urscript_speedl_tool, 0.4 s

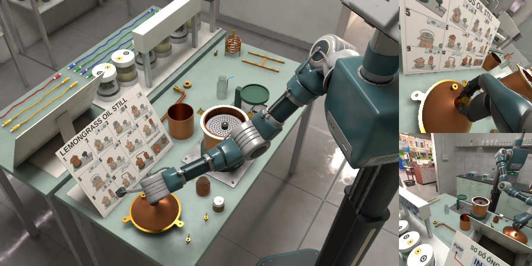R -169 1146 783, -1 100 0, -15 0 99, 14, tips 15 30 124, 24 58 126, 5 60 125, -10 40 58, -21 41 52. Base. Camera 1250, -1 73 69, 100 1 0

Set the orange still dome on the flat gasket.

speedl(in_tool([-0.040, 0.031, -0.106, 0.01, 0.00, -0.67]), a=5)
rq_move(254)
set_thumb([0.000, 0.000, 0.000])
set_index([0.000, 0.000, 0.000])
set_middle([0.000, 0.000, 0.000])
set_ring([-0.001, 0.003, -0.003])
set_little([-0.001, 0.002, -0.002])
set_base([0.000, 0.000, 0.000])
